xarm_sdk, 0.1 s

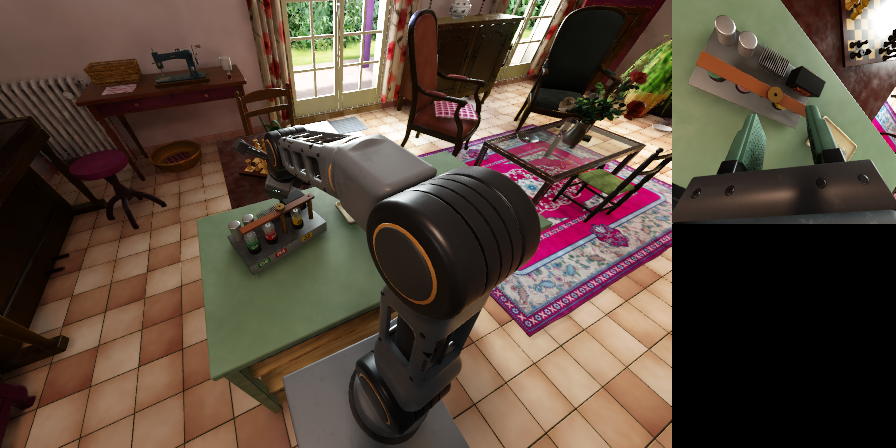R 529 72 269, 57 10 -82, 72 -53 44, 46. Base. Camera 13 135 652, 63 -27 -72, -39 -92 0
arm.set_servo_cartesian([528.7, 72.3, 269.4, 151.9, -21.9, 64.9])
arm.set_gripper_position(414)
base.move(0.0, 0.0, 0.0)

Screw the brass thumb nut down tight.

arm.set_servo_cartesian([523.8, 71.5, 274.8, 149.4, -23.4, 65.9])
base.move(0.1, 0.0, 0.0)
